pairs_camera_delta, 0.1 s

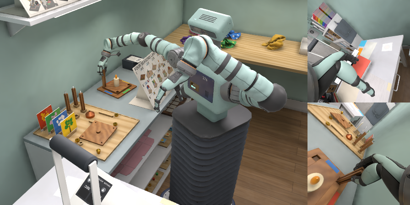R -343 -197 1939, -2 83 55, -56 45 -70, 12, tips 13 26 104, 21 52 105, 5 51 106. L 51 2 947, 0 83 55, 83 -30 46, 81, tips 13 10 103, 18 -89 104, 3 -90 105. Base. Camera 1036, 0 -83 -55

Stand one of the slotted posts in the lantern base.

R: position x=+0 y=+6 z=+3 grip=-12 thumb thumb_x=+2 thumb_y=+19 thumb_z=-7 index index_x=-2 index_y=-9 index_z=-3 middle middle_x=+0 middle_y=-9 middle_z=-4 | L: position x=+0 y=+0 z=+0 | base forward=+0 left=+0 turn_left=+0.0
